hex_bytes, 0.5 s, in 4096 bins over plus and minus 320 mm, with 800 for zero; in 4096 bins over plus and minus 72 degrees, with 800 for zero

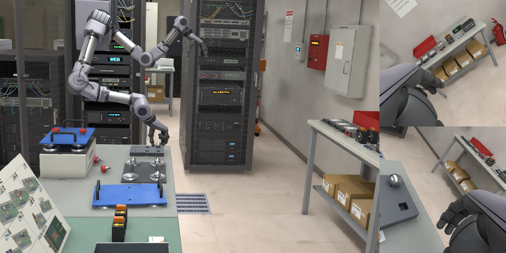R -138 575 2013, 1 100 0, 80 0 60, 39, tips 15 20 124, 23 74 126, 5 74 125, -11 40 66, -27 37 59. L 50 162 2585, 0 100 0, -99 0 -14, 96, tips 15 12 123, 26 -105 124, 5 -106 125, -16 -106 122, -40 -102 103. Base. Camera 668, 1 23 97, 100 -4 0

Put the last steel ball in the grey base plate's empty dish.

A6299C7F88018016B997E800800800800800800800800800800800800800800800800800800800800800000800800800800800800800800800800800800800800800800800800
